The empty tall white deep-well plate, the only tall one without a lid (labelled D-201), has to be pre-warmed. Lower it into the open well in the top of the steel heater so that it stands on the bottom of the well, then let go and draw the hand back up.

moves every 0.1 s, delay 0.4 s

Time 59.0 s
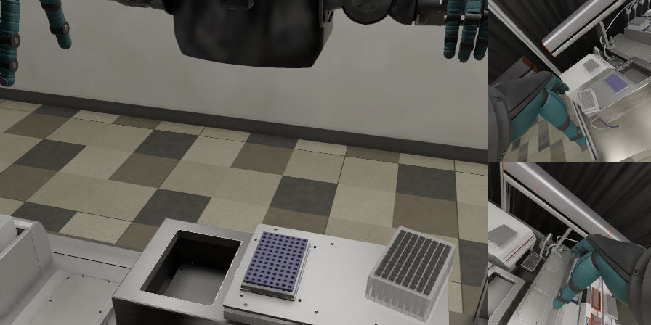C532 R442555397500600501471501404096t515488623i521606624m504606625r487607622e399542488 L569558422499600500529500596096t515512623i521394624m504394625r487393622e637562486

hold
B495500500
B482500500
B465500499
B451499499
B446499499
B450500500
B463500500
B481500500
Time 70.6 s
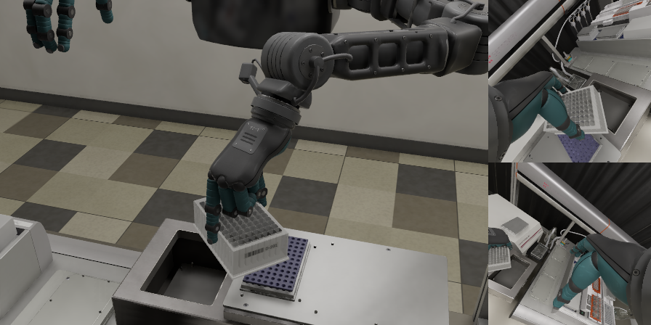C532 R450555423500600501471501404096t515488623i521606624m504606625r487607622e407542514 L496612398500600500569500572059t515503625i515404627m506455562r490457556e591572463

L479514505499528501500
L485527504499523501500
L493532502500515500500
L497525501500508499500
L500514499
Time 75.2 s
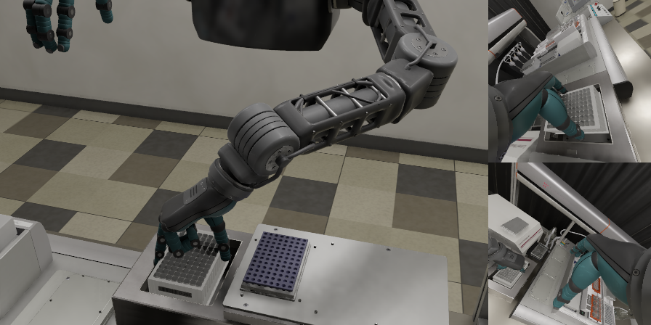C532 R450555423500600501471501404096t515488623i521606624m504606625r487607622e407542514 L480634404501600498600500509059t515503625i515404627m506455562r490457556e573585461

L500506500
L500506500
L500505500
L500505500
L500505500
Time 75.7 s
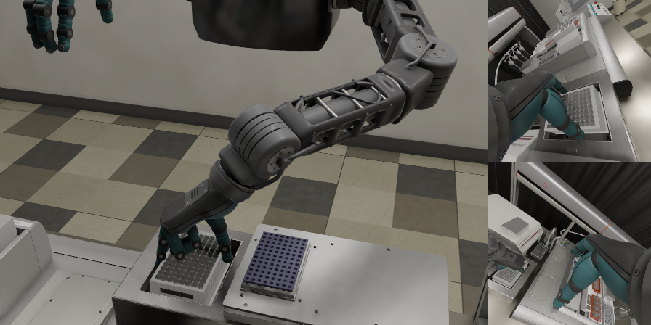C532 R450555423500600501471501404096t515488623i521606624m504606625r487607622e407542514 L480635404501600498600499509059t515503625i515404627m506455562r490457556e573585461

L500506500
L500506500
L500506500
L500505500
L500504500
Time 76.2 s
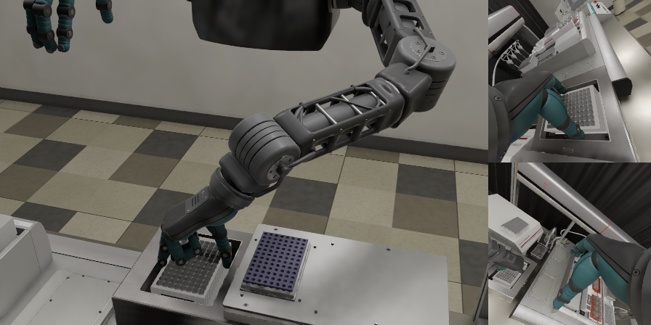C532 R450555423500600501471501404096t515488623i521606624m504606625r487607622e407542514 L481638404501600498600499509059t515503625i515404627m506455562r490457556e573587462

hold
hold
hold
L500500500
hold
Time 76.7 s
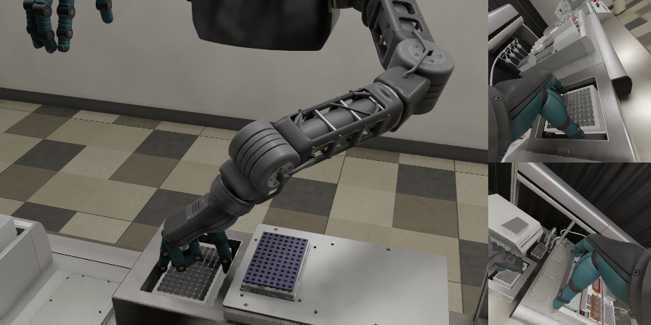C532 R450555423500600501471501404096t515488623i521606624m504606625r487607622e407542514 L481641404501600498600499509059t515503625i515404627m506455562r490457556e573588462

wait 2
L501501500
L500503500500501499500
L500504500500501498500
L499504500
L500505500499500499500
L500506500
L500505500
L500504499
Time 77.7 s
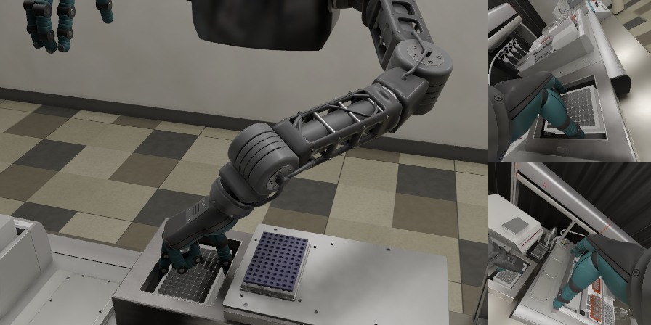C532 R450555423500600501471501404096t515488623i521606624m504606625r487607622e407542514 L481642404502600498600498508059t515503625i515404627m506455562r490457556e572588462

L500504500
L500505500
L500505500
L500500500
hold
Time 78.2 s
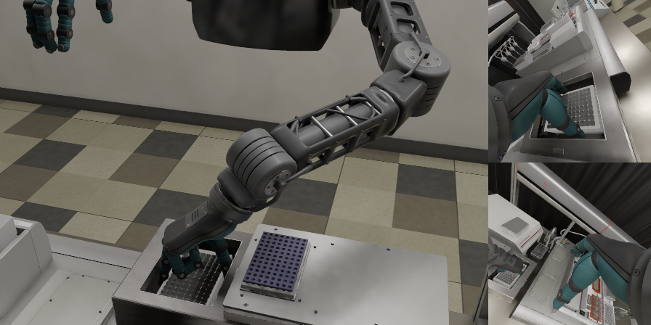C532 R450555423500600501471501404096t515488623i521606624m504606625r487607622e407542514 L481645404503600497600497508059t515503625i515404627m506455562r490457556e572589462

L500500501
hold
hold
hold
L499500500t500485502i501515502
